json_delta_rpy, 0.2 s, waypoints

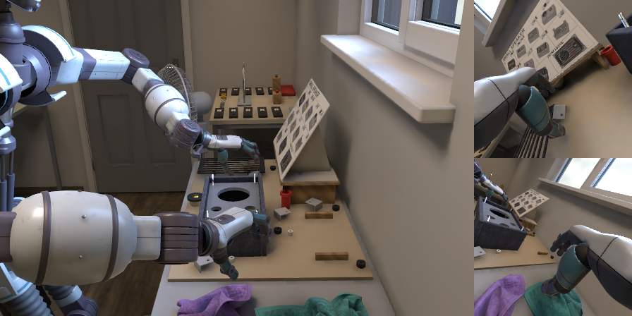R 653 -350 1037, 31 34 -89, 59 66 46, 81, tips 21 7 153, 34 109 155, 9 108 155. L 641 384 940, 40 25 -88, -89 -14 -44, 89, tips 21 -5 153, 34 -114 155, 9 -115 155. Base. Camera 657 -1186 1588, -2 93 -37, 100 1 -3

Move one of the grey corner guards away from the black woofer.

{"right": {"position": {"x": -0.2, "y": 0.1, "z": 0.1}, "thumb": {"thumb_x": 0.1, "thumb_y": 0.1, "thumb_z": 0.0}, "index": {"index_x": 0.0, "index_y": -0.2, "index_z": 0.0}, "middle": {"middle_x": -0.1, "middle_y": 0.6, "middle_z": 0.0}}, "left": {"position": {"x": 8.4, "y": 5.1, "z": -3.8}, "rotation": {"roll": 5.6, "pitch": 4.3, "yaw": -5.3}, "grip": 0.59, "thumb": {"thumb_x": 0.0, "thumb_y": -11.1, "thumb_z": 0.0}, "index": {"index_x": 0.0, "index_y": 10.0, "index_z": 0.0}, "middle": {"middle_x": 0.0, "middle_y": 11.0, "middle_z": 0.0}}, "base": {"forward": -0.2, "left": -0.1, "turn_left": 0.0}}
